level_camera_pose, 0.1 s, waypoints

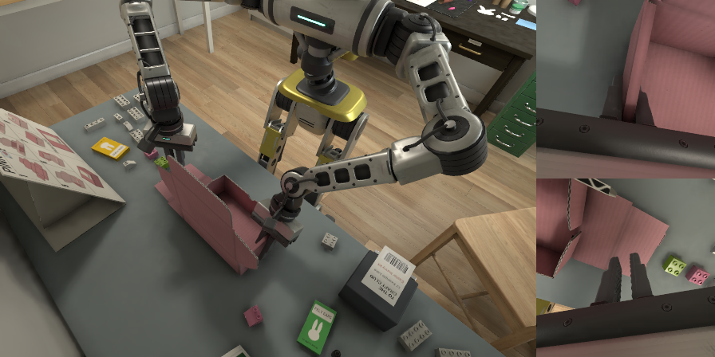R -208 590 503, -3 100 -5, -99 -3 12, 13. L 14 674 302, -36 85 -39, -73 0 69, 9. Base. Camera 699, 4 79 62, 100 -5 0
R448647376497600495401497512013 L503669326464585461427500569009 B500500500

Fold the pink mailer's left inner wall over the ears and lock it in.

R445649378495600493405497533006 L505669324464585461427500568007
